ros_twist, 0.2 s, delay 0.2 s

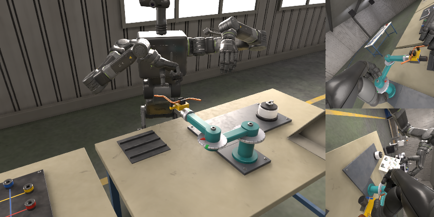R 433 12 281, 48 25 -84, -41 91 3, 28, tips 16 17 107, 16 77 107, 7 44 74, -10 40 66, -21 39 59. L 433 234 348, 25 -8 -97, -93 27 -26, 48, tips 15 -15 124, 21 -78 125, 4 -78 126, -13 -79 122, -27 -81 109. Base. Camera 1459 -149 731, -87 9 -48, 11 99 -1

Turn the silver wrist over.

right_twist: {linear: {x: 0.058, y: 0.017, z: -0.117}, angular: {x: 0.25, y: -0.89, z: -0.13}}
right_gripper: {position: 0.028}
right_thumb: {thumb_x: 0.000, thumb_y: 0.000, thumb_z: 0.000}
right_index: {index_x: 0.000, index_y: 0.000, index_z: 0.000}
right_middle: {middle_x: 0.000, middle_y: 0.000, middle_z: 0.000}
right_ring: {ring_x: 0.000, ring_y: 0.000, ring_z: 0.000}
right_little: {little_x: 0.000, little_y: 0.000, little_z: 0.000}
left_twist: {linear: {x: 0.000, y: 0.000, z: 0.000}, angular: {x: 0.00, y: 0.00, z: 0.00}}
left_gripper: {position: 0.048}
left_thumb: {thumb_x: 0.000, thumb_y: 0.000, thumb_z: 0.000}
left_index: {index_x: 0.000, index_y: 0.000, index_z: 0.000}
left_middle: {middle_x: 0.000, middle_y: 0.000, middle_z: 0.000}
left_ring: {ring_x: 0.000, ring_y: 0.000, ring_z: 0.000}
left_little: {little_x: 0.000, little_y: 0.000, little_z: 0.000}
cmd_vel: {linear: {x: 0.000, y: 0.000}, angular: {z: 0.00}}
